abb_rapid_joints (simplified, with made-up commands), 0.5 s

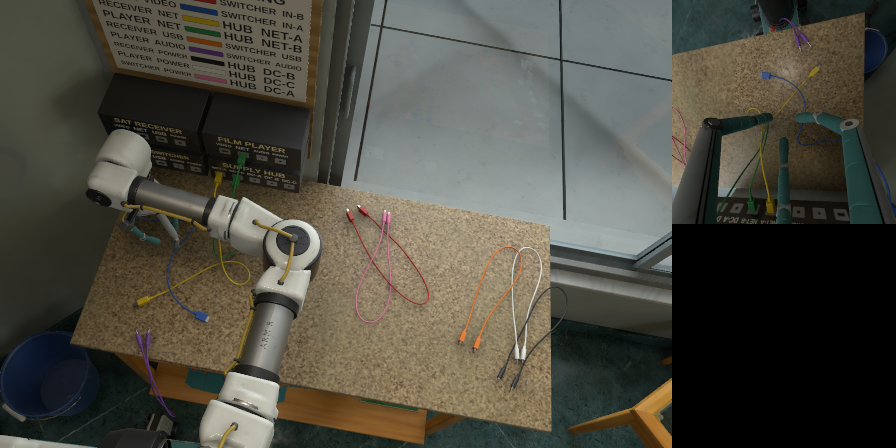R joints 85 13 -89 94 90 -99 32, 528 37 217, -11 -13 -99, 64 75 -17, 40, tips 0 -27 199, 23 13 200, -23 13 200. Torso joints 453. Base. Camera 22 -302 1419, 45 -3 -89, 11 -99 8
MoveAbsJ [85.5,13.1,-88.8,93.9,90.3,-99.0,31.8], v10, fine, tool0;
g_MoveTo 40.1;
Set_thumb [0.0,-26.6,199.4];
Set_index [22.5,13.4,199.6];
Set_middle [-23.0,13.1,199.7];
Set_torso [452.6];
Set_base [0.0,0.0,0.0];

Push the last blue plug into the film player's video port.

MoveAbsJ [87.5,8.5,-96.5,93.7,95.3,-101.9,29.5], v100, fine, tool0;
g_MoveTo 0.0;
Set_thumb [0.0,-9.7,196.3];
Set_index [4.4,2.7,195.0];
Set_middle [-4.9,2.5,195.0];
Set_base [0.0,0.1,0.0];
